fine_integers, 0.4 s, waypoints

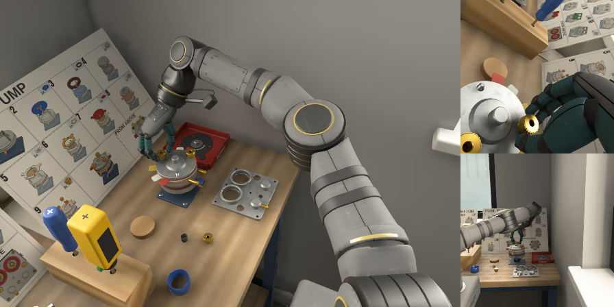R 535 -235 107, 0 -1 -100, 46 89 0, 21, tips 12 22 104, 20 56 105, 6 56 105. Base. Camera 143 204 638, 33 -64 -69, -90 -43 -3
53469,-23511,10687,7429,30495,-82,2135,1248,2207,10418,2002,5597,10487,553,5608,10530,0,0,0

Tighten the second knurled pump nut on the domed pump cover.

53434,-23303,10751,5414,30938,-18,2118,1263,2207,10419,1999,5583,10483,533,5602,10457,1,0,1
